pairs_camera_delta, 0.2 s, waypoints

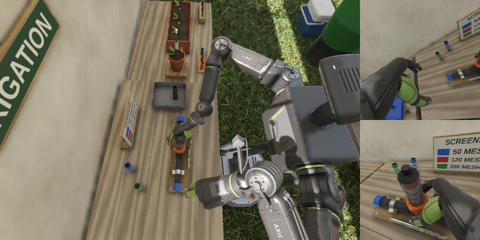R -1 130 915, -5 94 34, -100 -6 2, 71, tips 15 4 124, 24 89 125, 6 90 126, -10 40 66, -21 39 60. L 80 218 584, -1 44 90, 98 -15 9, 75, tips 15 -2 124, 24 -92 126, 6 -92 126, -10 -40 66, -21 -39 59. Base. Camera 983, 1 -44 -90

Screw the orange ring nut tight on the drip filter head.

R: position x=-1 y=+1 z=+1 rotation rx=+0.1 ry=-5.2 rz=-12.2 grip=-1 thumb thumb_x=+0 thumb_y=+0 thumb_z=+0 index index_x=+0 index_y=+1 index_z=+0 middle middle_x=+0 middle_y=+1 middle_z=+0 ring ring_x=+0 ring_y=+0 ring_z=+0 little little_x=+0 little_y=+0 little_z=+0 | L: position x=+0 y=+1 z=+0 rotation rx=+0.1 ry=+0.0 rz=+0.0 grip=+1 thumb thumb_x=+0 thumb_y=+0 thumb_z=+0 index index_x=+0 index_y=+0 index_z=+0 middle middle_x=+0 middle_y=+0 middle_z=+0 ring ring_x=+0 ring_y=+0 ring_z=+0 little little_x=+0 little_y=+0 little_z=+0 | base forward=+0 left=+0 turn_left=+0.0
